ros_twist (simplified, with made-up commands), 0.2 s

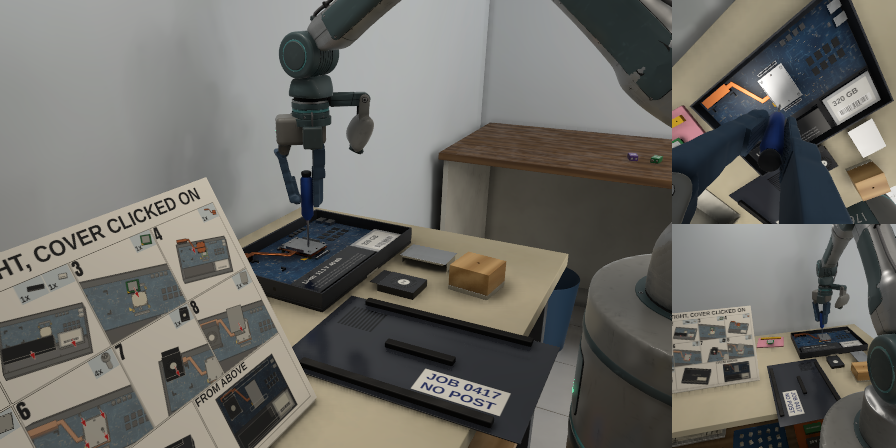R 655 -39 129, 0 0 -100, -78 -63 0, 20. Base. Camera 54 812 471, 51 -79 -35, -84 -54 -1

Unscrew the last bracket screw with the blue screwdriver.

twist: {linear: {x: 0.026, y: 0.005, z: -0.002}, angular: {x: 0.00, y: 0.00, z: -2.02}}
gripper: {position: 0.000}
cmd_vel: {linear: {x: 0.000, y: 0.000}, angular: {z: 0.00}}
